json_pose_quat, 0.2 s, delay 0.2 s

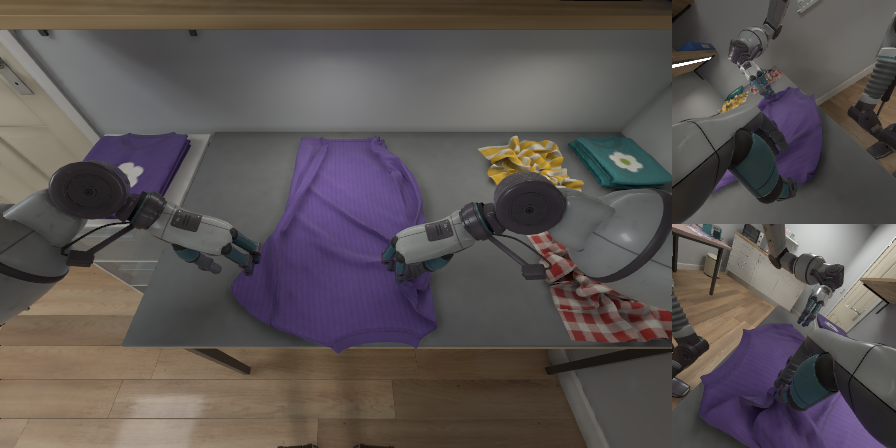R 449 -136 862, -1 15 -99, 0 99 15, 0, tips 21 46 154, 31 61 155, 6 62 154. L 460 216 873, -1 -12 -99, 0 99 -12, 50, tips 21 -23 153, 30 -94 155, 6 -93 155. Base. Head 0 54. Camera 214 0 1367, 58 0 -81, 0 -100 0
{"right": {"position": [0.449, -0.136, 0.862], "rotation": [0.006, -0.001, -0.997, -0.076], "gripper": 0.000, "thumb": [0.021, 0.046, 0.154], "index": [0.031, 0.061, 0.155], "middle": [0.006, 0.062, 0.154]}, "left": {"position": [0.460, 0.216, 0.873], "rotation": [0.007, -0.003, -0.998, 0.060], "gripper": 0.050, "thumb": [0.021, -0.023, 0.153], "index": [0.030, -0.094, 0.155], "middle": [0.006, -0.093, 0.155]}, "base": [0.000, 0.000, 0.000], "head": [0.000, 0.948]}

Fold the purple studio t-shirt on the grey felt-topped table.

{"right": {"position": [0.450, -0.119, 0.845], "rotation": [0.004, -0.001, -0.995, -0.101], "thumb": [0.027, 0.087, 0.135], "index": [0.028, 0.036, 0.142], "middle": [0.007, 0.051, 0.148]}, "left": {"position": [0.461, 0.214, 0.873], "index": [0.030, -0.093, 0.155]}, "head": [0.000, 0.947]}
